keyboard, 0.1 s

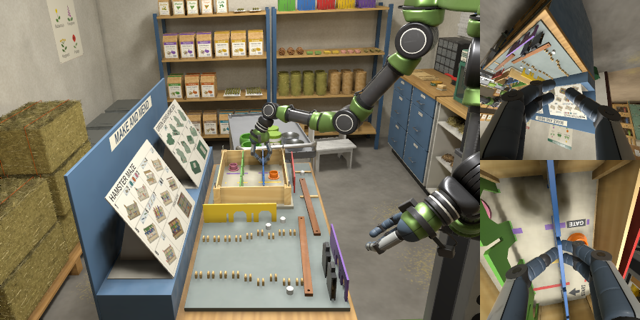R 76 741 1666, 11 99 -4, 99 -11 -5, 0, tips 0 -8 144, 12 8 146, -12 8 146. L 261 495 678, -47 73 50, -67 8 -74, 15, tips 0 17 145, 12 -15 146, -12 -15 146. Base. Camera 1710, -2 40 91, 100 4 0

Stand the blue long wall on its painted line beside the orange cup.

R> f1
